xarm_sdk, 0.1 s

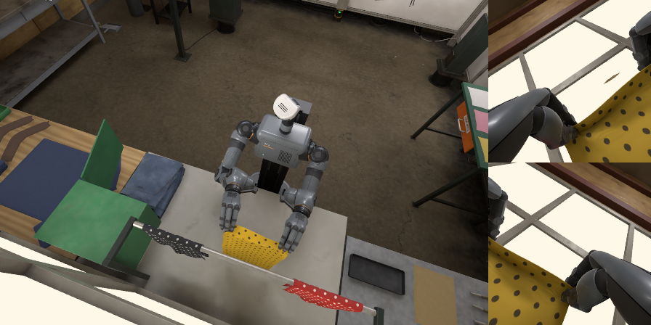R 694 -45 1414, 90 21 -38, 37 8 92, 0, tips 17 38 124, 24 49 125, 6 49 125, -13 47 121. L 681 151 1411, 92 -9 -39, -39 3 -92, 0, tips 16 -39 123, 24 -51 125, 6 -49 125, -13 -48 121. Base. Camera 922 53 2290, -49 -15 -86, -37 93 5
right.set_servo_cartesian([693.8, -45.4, 1413.8, 112.6, -0.1, 102.9])
right.set_gripper_position(0)
right.move_thumb(16.9, 37.7, 123.6)
right.move_index(23.7, 49.3, 124.6)
right.move_middle(5.6, 49.4, 125.3)
right.move_ring(-12.6, 47.1, 121.1)
left.set_servo_cartesian([681.0, 151.3, 1411.1, -112.9, -0.1, -95.4])
left.set_gripper_position(0)
left.move_thumb(16.3, -39.1, 123.2)
left.move_index(23.8, -50.7, 125.0)
left.move_middle(5.6, -48.8, 125.3)
left.move_ring(-12.6, -47.9, 121.4)
base.move(0.0, 0.0, 0.0)

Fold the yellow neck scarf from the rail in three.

right.set_servo_cartesian([699.0, -45.2, 1393.9, 115.1, -0.1, 102.4])
right.move_thumb(23.0, 77.9, 100.6)
right.move_index(21.7, 24.9, 110.8)
right.move_middle(5.6, 35.5, 116.9)
right.move_ring(-13.0, 47.0, 121.2)
left.set_servo_cartesian([686.3, 151.0, 1391.5, -115.3, -0.3, -95.1])
left.move_thumb(22.5, -78.0, 100.7)
left.move_index(21.8, -25.2, 111.1)
left.move_middle(5.6, -35.3, 117.3)
left.move_ring(-12.2, -47.9, 121.3)
